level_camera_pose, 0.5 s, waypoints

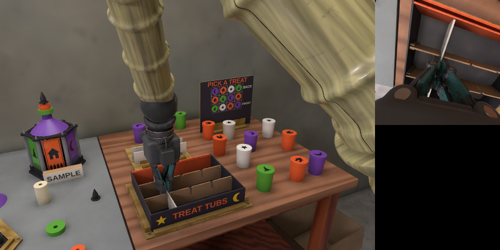R -68 451 630, 0 100 1, 92 0 39, 2. Base. Camera 1302, -1 40 92, 100 1 0
R483613407500600501592500539002 B500500500

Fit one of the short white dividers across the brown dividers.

R483612407500600501592500539018
